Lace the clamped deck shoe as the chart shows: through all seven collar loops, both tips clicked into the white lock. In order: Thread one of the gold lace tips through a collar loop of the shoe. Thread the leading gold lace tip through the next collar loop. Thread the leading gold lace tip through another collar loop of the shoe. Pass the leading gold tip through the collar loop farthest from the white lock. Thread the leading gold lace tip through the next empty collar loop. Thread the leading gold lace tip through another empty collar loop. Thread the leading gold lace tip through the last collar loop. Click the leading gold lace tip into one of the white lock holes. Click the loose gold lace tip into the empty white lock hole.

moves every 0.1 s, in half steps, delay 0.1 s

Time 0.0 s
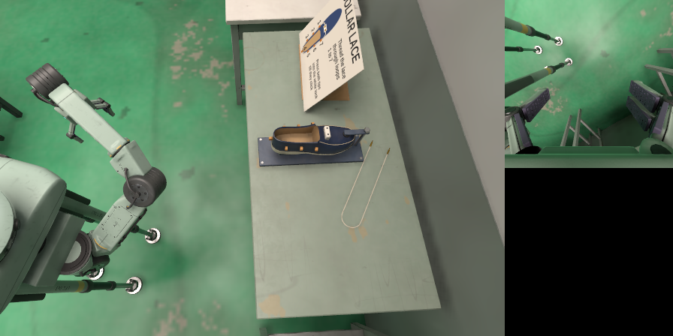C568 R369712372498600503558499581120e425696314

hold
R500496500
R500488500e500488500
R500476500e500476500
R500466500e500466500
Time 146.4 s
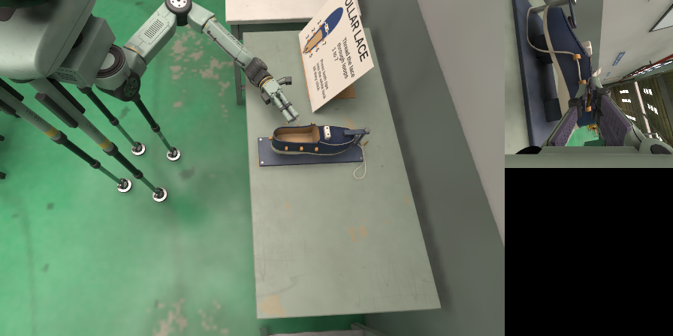C568 R537722387551499414479403490005e434695487

hold
R503500495
R506502491
R505502489
R503502490
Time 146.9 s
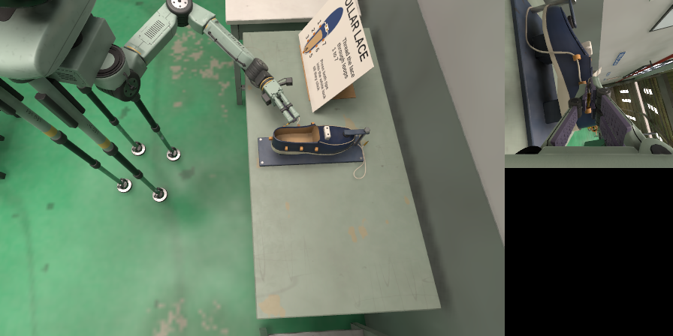C568 R538723386551498414479403490005e435696487

R500500494
R497500497
R495502497500504500500
R495502495498510499500
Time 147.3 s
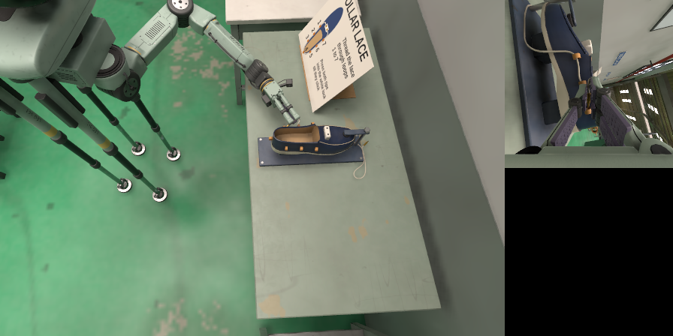C568 R537723384550498413479403490005e436696487

R498502491498520499500
R499502487500530500500
R499502487502534501500
R499502489502534501500e548470453
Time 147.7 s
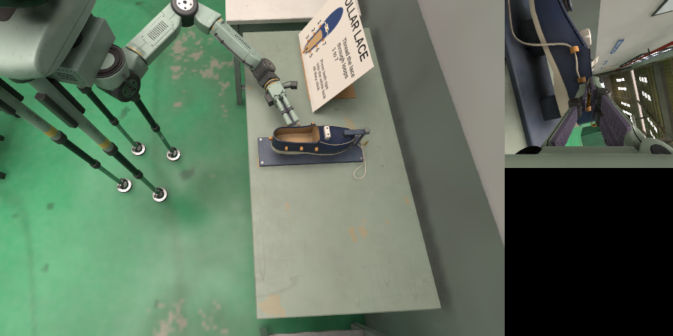C568 R537723382532498405478403494005e443690480

R500502492504526501500e539482461
R502502494504518501500e526490472
R501500498502510501500
hold
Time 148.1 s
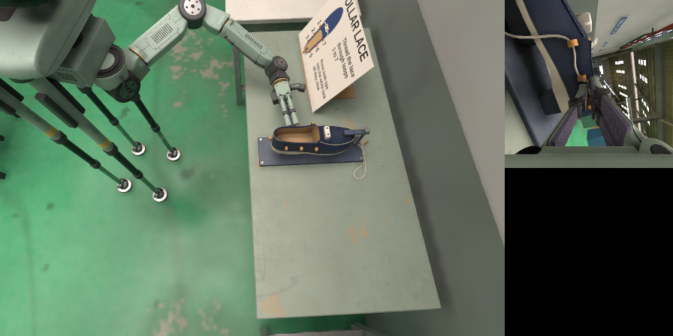C568 R537723381517500402477403496005e450687474

hold
hold
R500498500
R498494499500500500510
R498494499500500500509
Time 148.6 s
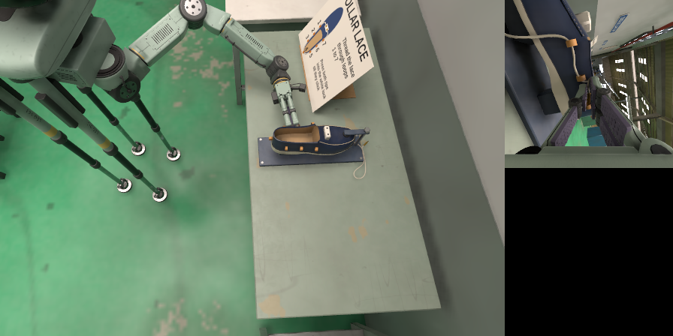C568 R537723381518500402478403496006e449687474

hold
hold
hold
R496500499501500498500
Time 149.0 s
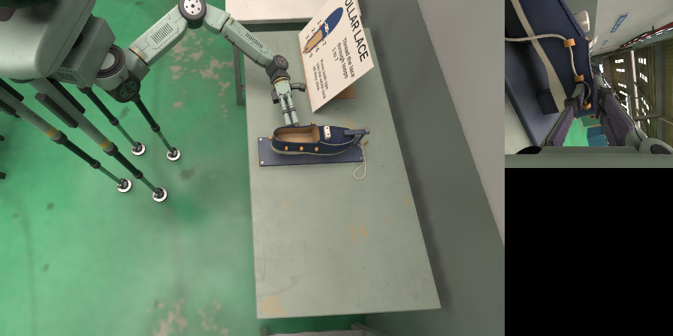C568 R537722381518500402477403496015e449687474

R490502497501500496500
R488502499502500492500
R488502499503500488503
R488502499504500478500
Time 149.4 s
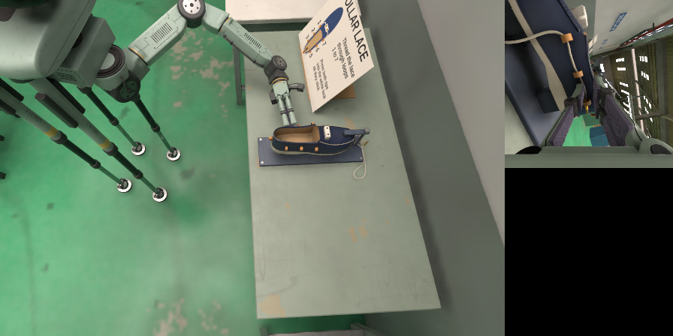C568 R534723381518501402472404494015e448687475

R488504497504500470506
R490504499505500466500
R492502500505500464503
R494504500507500465500e494512509
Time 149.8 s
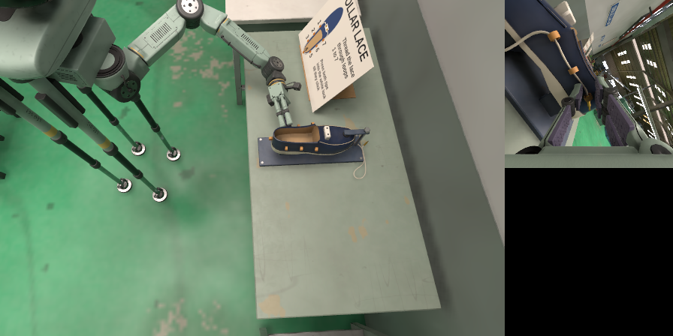C568 R532723380518500402450414491023e446691478

R494504498507502465500
R496504499506500462500
R496506499505500464504
R494504498505500464500e494514507
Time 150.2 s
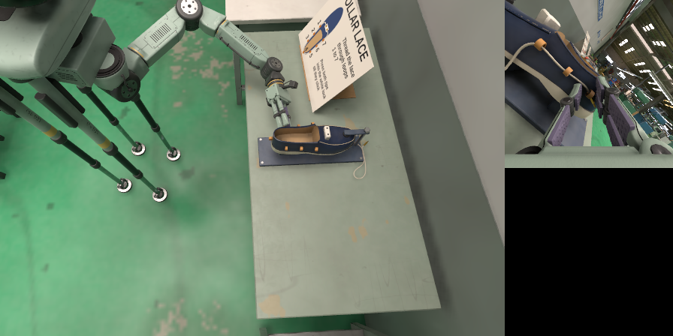C568 R531724380518500402428431487027e444695480

R494504498505500464500
R496504499505500464500
R496506501507500465504
R494506500507500465500
